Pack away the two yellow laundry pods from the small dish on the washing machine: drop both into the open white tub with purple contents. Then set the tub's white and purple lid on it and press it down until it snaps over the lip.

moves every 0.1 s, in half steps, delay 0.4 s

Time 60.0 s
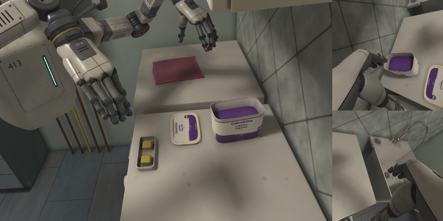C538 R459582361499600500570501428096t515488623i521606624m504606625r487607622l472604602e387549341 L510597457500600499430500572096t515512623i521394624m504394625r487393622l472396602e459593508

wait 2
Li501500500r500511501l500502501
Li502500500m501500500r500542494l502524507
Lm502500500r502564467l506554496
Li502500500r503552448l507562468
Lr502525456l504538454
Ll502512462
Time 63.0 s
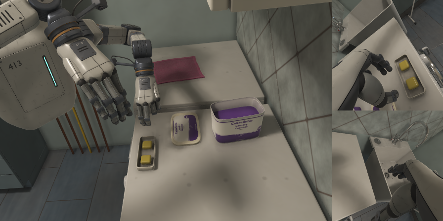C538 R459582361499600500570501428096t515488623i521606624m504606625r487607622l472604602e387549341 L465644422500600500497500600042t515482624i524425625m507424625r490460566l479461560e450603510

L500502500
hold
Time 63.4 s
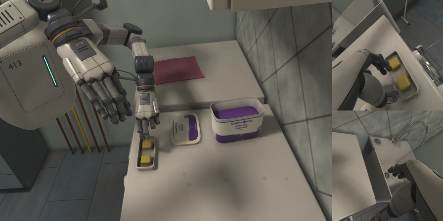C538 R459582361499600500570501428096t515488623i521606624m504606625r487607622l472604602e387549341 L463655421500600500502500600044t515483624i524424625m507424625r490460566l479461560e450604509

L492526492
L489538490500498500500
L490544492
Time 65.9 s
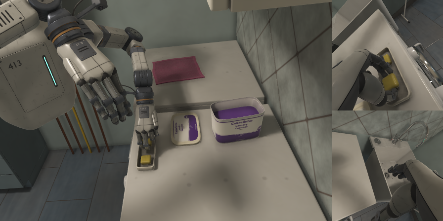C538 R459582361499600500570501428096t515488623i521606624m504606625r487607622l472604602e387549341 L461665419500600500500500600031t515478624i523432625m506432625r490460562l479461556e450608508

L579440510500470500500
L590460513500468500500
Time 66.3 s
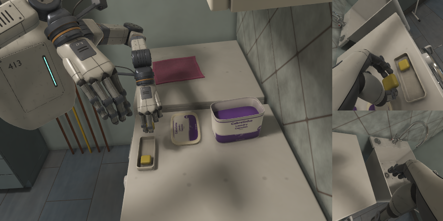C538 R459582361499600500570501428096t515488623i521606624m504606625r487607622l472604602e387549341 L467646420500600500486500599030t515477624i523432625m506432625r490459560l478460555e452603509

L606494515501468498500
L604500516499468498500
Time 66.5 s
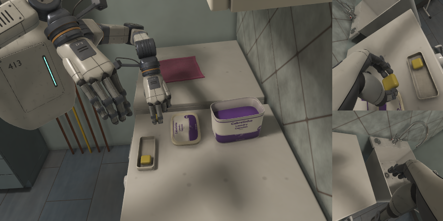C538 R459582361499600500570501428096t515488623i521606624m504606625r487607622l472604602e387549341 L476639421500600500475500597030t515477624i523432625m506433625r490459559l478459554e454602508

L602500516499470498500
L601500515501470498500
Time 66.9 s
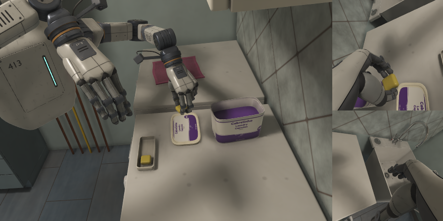C538 R459582361499600500570501428096t515488623i521606624m504606625r487607622l472604602e387549341 L498636424499600500453499588029t515477624i523432625m506433625r490459559l478459554e460597505

L589518516499474498500e540382450
L567534509499482498500e535418443
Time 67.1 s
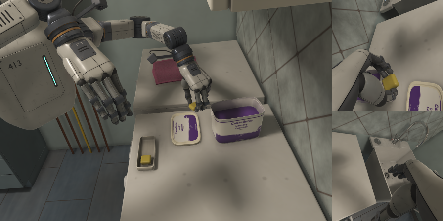C538 R459582361499600500570501428096t515488623i521606624m504606625r487607622l472604602e387549341 L509636426499600500443499582029t515477624i523432625m506433625r490459559l478459554e463593504

L537548500499492498500
L519546501
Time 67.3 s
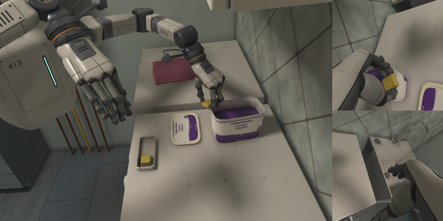C538 R459582361499600500570501428096t515488623i521606624m504606625r487607622l472604602e387549341 L520636427499600501434499575029t515477624i523432625m506433625r490459559l478459554e468585501

L506534500
L500518500
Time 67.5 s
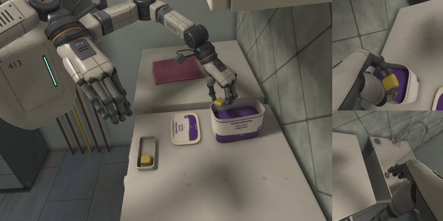C538 R459582361500600500570501428096t515488623i521606624m504606625r487607622l472604602e387549341 L530637429499600500427499568029t515477624i523432625m506433625r490459559l478459554e472571496

hold
hold
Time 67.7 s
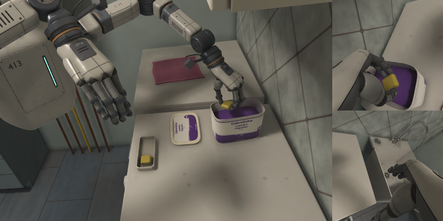C538 R459582361499600500570501428096t515488623i521606624m504606625r487607622l472604602e387550341 L534642429499600500424499565029t515477624i523432625m506433625r490459559l478459554e475567491

hold
Lt500497500i500501500m500502500r500499500
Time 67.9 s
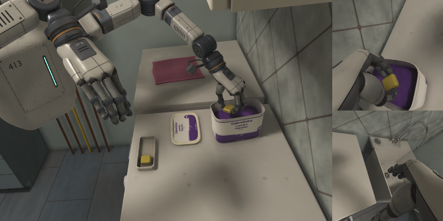C538 R459582361499600500570501428096t515488623i521606624m504606625r487607622l472604602e387549341 L535646429500600500424499565029t515477624i523432625m506433625r490459559l478459554e476567488

Lt500499500m500501500r500499500
Lt500501500i500499500m500499500r500501500
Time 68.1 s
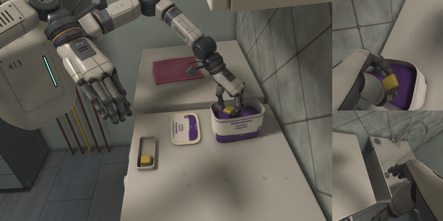C538 R459582361499600500570501428096t515488623i521606624m504606625r487607622l472604602e387549341 L535647429500600500424500565029t515477624i523432625m506433625r490459559l478459554e476567488

Lt500503500i500497500m500496500r500501500
Lt500505500i500493500m500493500
Lt500506500i500493500m500492500r500500502l500501502
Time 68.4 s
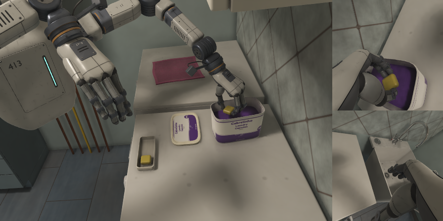C538 R459582361499600500570501428096t515488623i521606624m504606625r487607622l472604602e387549341 L535647429500600500424500565029t515477624i523432625m506433625r490459559l478459554e476567488

Lt500503500m500495500r500500504l500502503
Ll500501504
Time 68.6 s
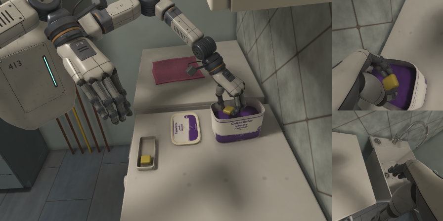C538 R459582361499600500570501428096t515488623i521606624m504606625r487607622l472604602e387549341 L535647429500600500424500565031t515478624i523432625m506432625r490459559l478459554e476567488

L498496501r500499503l501501503
L496474499r500500502
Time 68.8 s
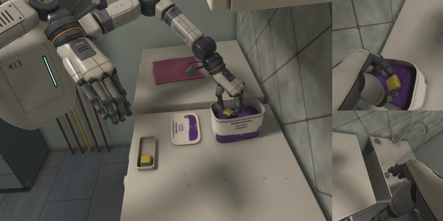C538 R459582361499600500570501428096t515488623i521606624m504606625r487607622l472604602e387549341 L535647429500600500424500565036t515480624i523429625m506429625r490460559l478459554e476567488

L486452495500502500500r500500502l501500501
L460448488500510500500l500500501
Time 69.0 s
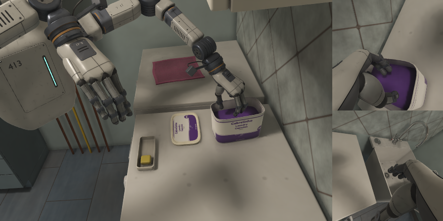C538 R459582361499600500570501428096t515488623i521606624m504606625r487607622l472604602e387549341 L535647429500600500424500565044t515483624i523425625m506424625r490460561l478460556e476567488

L431458481498518501500r500500501
L411478470498526501500e468602550
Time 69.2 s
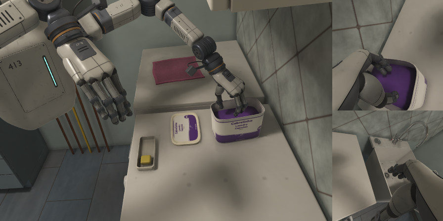C538 R459582361499600500570501428096t515488623i521606624m504606625r487607622l472604602e387549341 L535646429500600500424500565044t515483624i523424625m506424625r490459564l479461558e476567490

L405496463498530501500e472608528
L404502466498532501500e475582515
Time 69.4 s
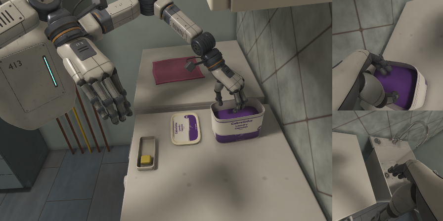C538 R459582361499600500570501428096t515488623i521606624m504606625r487607622l472604602e387549341 L534642429500600500424500565044t515483624i523424625m506424625r490459565l479461559e475567491

L402502466498532501500e478552512
L402502466498532499500e484530508
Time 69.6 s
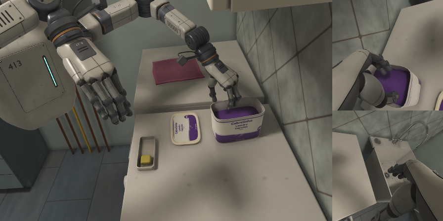C538 R459582361499600501570501428096t515488623i521606624m504606625r487607622l472604602e387549341 L526637427500600499429501570044t515483624i523424625m506424625r490459565l479461559e471573498

L404502466498532501500
L406502465498532501500
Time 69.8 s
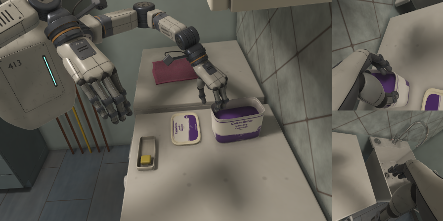C538 R459582361499600500570501428096t515488623i521606624m504606625r487607622l472604602e387549341 L516636422501600498437502578044t515483624i523424625m506424625r490460565l479461559e468585501

L404504466496534501500
L406510467496532501500
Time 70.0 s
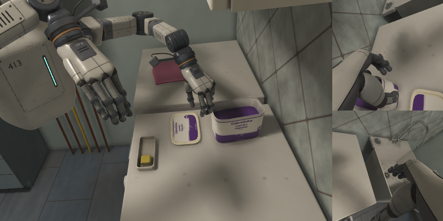C538 R459582361499600501570501428096t515488623i521606624m504606625r487607622l472604602e387549341 L506636419501600497447503585044t515483624i523424625m506424625r490460565l479461559e466591502

L409520468498530501500
L416534471498530501500e513506486
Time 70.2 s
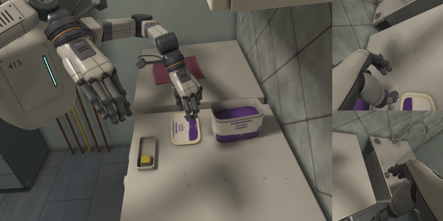C538 R459582361499600500570501428096t515488623i521606624m504606625r487607622l472604602e387549341 L493636414501600496460504592044t515483624i523424625m506424625r490460565l479461559e464593503

L425548474498530501500e501552481
L442556478496524501500e490568484
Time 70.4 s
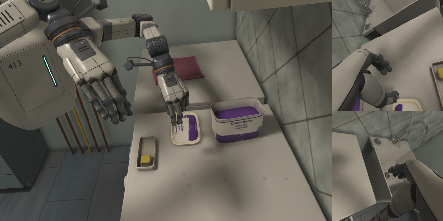C538 R459582361499600500570501428096t515488623i521606624m504606625r487607622l472604602e387549341 L485636411501600495469505595044t515483624i523424625m506424625r490460565l479461559e464593503

L463558487498518501500
L482554494
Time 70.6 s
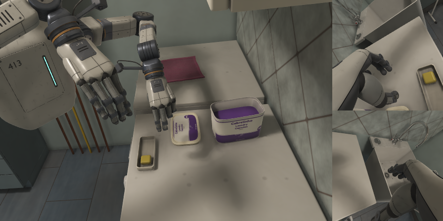C538 R459582361499600500570501428096t515488623i521606624m504606625r487607622l472604602e387549341 L474638408501600494481506598044t515483624i523424625m506424625r490460565l479461559e466590502

L493540498500504500500
L498520501
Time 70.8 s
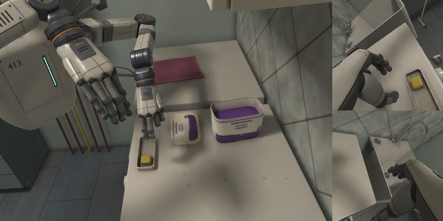C538 R459582361499600500570501428096t515488623i521606624m504606625r487607622l472604602e387549341 L464644404500600493495507600044t515483624i523424625m506424625r490460565l479461559e466599499

hold
hold
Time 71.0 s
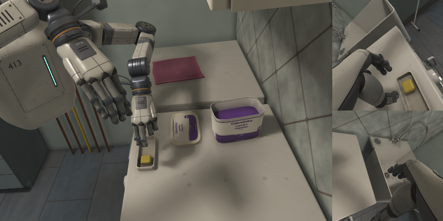C538 R459582361499600500570501428096t515488623i521606624m504606625r487607622l472604602e387549341 L462649403500600492499508600044t515483624i523424625m506424625r490460565l479461559e465602498

hold
hold
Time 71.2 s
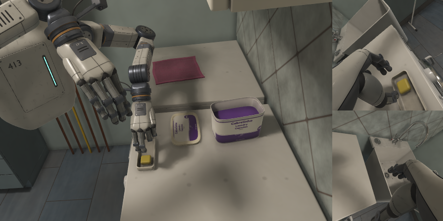C538 R459582361499600500570501428096t515488623i521606624m504606625r487607622l472604602e387549341 L461653403500600492501508600044t515483624i523424625m506424625r490460565l479461559e464605498

L499520498
L498538499
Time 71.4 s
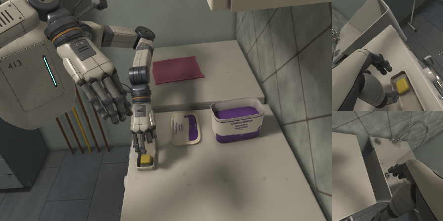C538 R459582361499600500570501428096t515488623i521606624m504606625r487607622l472604602e387549341 L461654403500600492501508600044t515483624i523424625m506424625r490460565l479461559e464605498

L498546499
L499546498
L498544499
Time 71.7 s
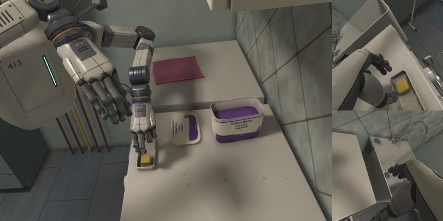C538 R459582361499600500570501428096t515488623i521606624m504606625r487607622l472604602e387549341 L461654403500600492501508600044t515483624i523424625m506424625r490460565l479461559e464605498

L500536500
L501526502
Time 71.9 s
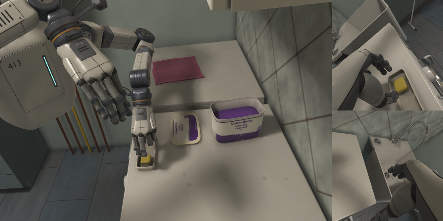C538 R459582361499600500570501428096t515488623i521606624m504606625r487607622l472604602e387549341 L460658403500600492501508600044t515483624i523424625m506424625r490460565l479461559e462608498

L500518500
L500510500500502500500
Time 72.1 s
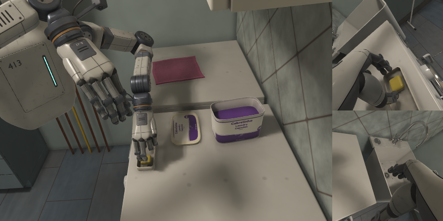C538 R459582361499600500570501428096t515488623i521606624m504606625r487607622l472604602e387549341 L460663402500600492500508600044t515483624i523424625m506424625r490460565l479461559e461610497

hold
L500500500
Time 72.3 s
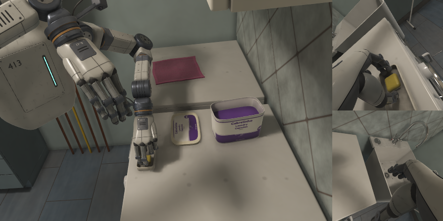C538 R459582361499600500570501428096t515488623i521606624m504606625r487607622l472604602e387549341 L460667402500600492500508600044t515483624i523424625m506424625r490460565l479461559e460612497

hold
Lt500494500i500506500m500505500
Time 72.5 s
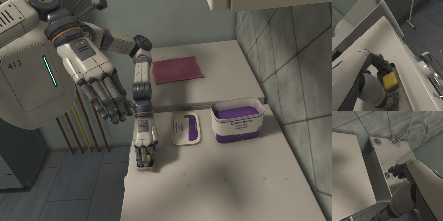C538 R459582361499600500570501428096t515488623i521606624m504606625r487607622l472604602e387549341 L460669402500600492500508600044t515483624i523424625m506424625r490460565l479461559e459613497

Lt500490500i500510500
Lt500495500i500504500m500505500
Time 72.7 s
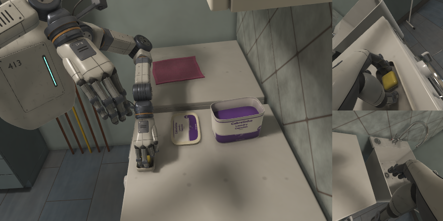C538 R459582361499600500570501428096t515488623i521606624m504606625r487607622l472604602e387549341 L460670402500600492501508600044t515483624i523424625m506424625r490460565l479461559e459613497

Lt501500500i500501500m500505500
Li500501500m500501500
Lt500495499i500504499m500502499l500500499
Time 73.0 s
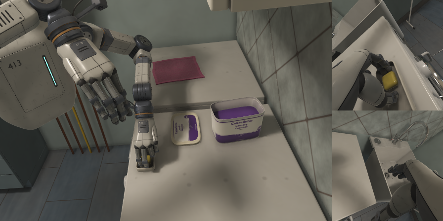C538 R459582361499600500570501428096t515488623i521606624m504606625r487607622l472604602e387549341 L460670402500600492501508600042t515482624i523425625m506425625r490460565l479461559e459613497

Lt500492499r500500497l501500497
Le490512501
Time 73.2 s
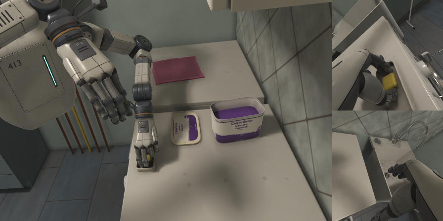C538 R459582361499600500570501428096t515488623i521606624m504606625r487607622l472604602e387549341 L460670402500600492501508600034t515478624i524430626m506428625r490460565l479461559e459613497

Lt500494499e480522501
L498498501r500500497l500500498e477522500
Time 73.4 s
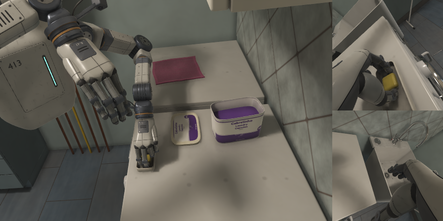C538 R459582361499600500570501428096t515488623i521606624m504606625r487607622l472604602e387549341 L460670402500600492501508600034t515479624i523430625m506430626r490460565l479461559e459613497

L500480500e490506503
L500456500l500499498
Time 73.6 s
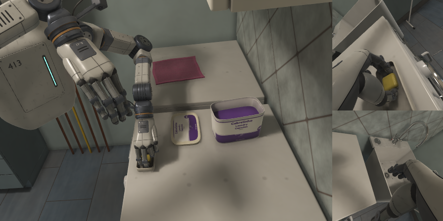C538 R459582361499600500570501428096t515488623i521606624m504606625r487607622l472604602e387549341 L460670402500600492501508600032t515478624i524431625m506430625r490460565l479461558e459613497

L506426500i500504500m500503500r499499498
L518406504499500498500
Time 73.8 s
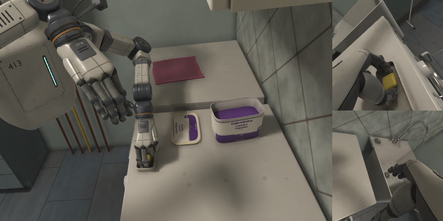C538 R459582361499600500570501428096t515488623i521606624m504606625r487607622l472604602e387549341 L460670402500600492501508600031t515476624i524431625m506429625r490460563l479461557e457616497

L534398510501502496500
L550406518503504495500e536430509
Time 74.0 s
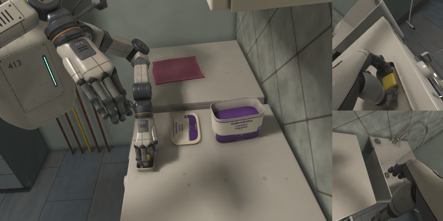C538 R459582361499600500570501428096t515488623i521606624m504606625r487607622l472604602e387549341 L460668402500600492501508600031t515476624i524431625m506429625r491460561l479461555e455617497

L571422525503504495500e524432512
L584444529503504495500e513448511
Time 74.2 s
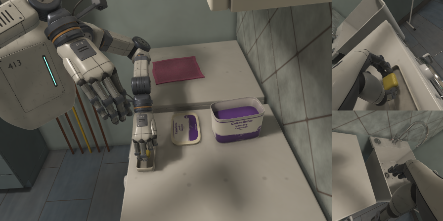C538 R459582361499600500570501428096t515488623i521606624m504606625r487607622l472604602e387549341 L461658403500600492501508600030t515476624i524431625m506430625r490459560l479460554e460610498

L597462532501504496500
L602480535501504496500
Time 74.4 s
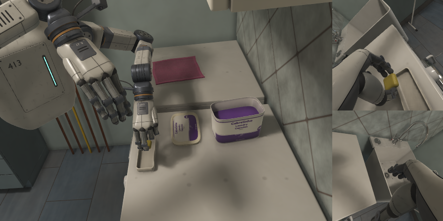C538 R459582361499600500570501428096t515488623i521606624m504606625r487607622l472604602e387549341 L464650404502600492502508600030t515476624i524432626m506430626r490459559l479460554e462606498

L605490536503504495500
L603496537503504495500
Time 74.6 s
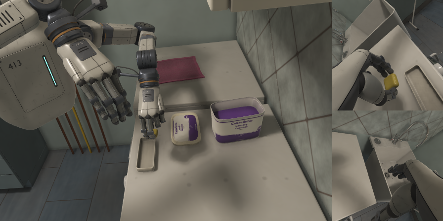C538 R459582361499600500570501428096t515488623i521606624m504606625r487607622l472604602e387549341 L471641406504600493504506600030t515476624i524432626m506430625r490459559l479460554e465599500

L608498540502504493500t501494499i499504499m500502499l500499499
L606500540504502493500
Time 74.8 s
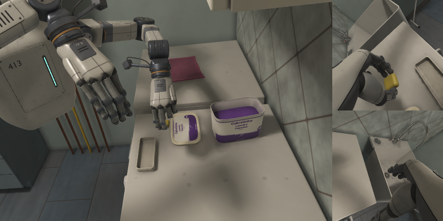C538 R459582361499600500570501428096t515488623i521606624m504606625r487607622l472604602e387549341 L482636410505600494506506600030t515476624i524432625m506431625r490459559l479460554e466595501

L606500540504502493500
L608500540502504493500
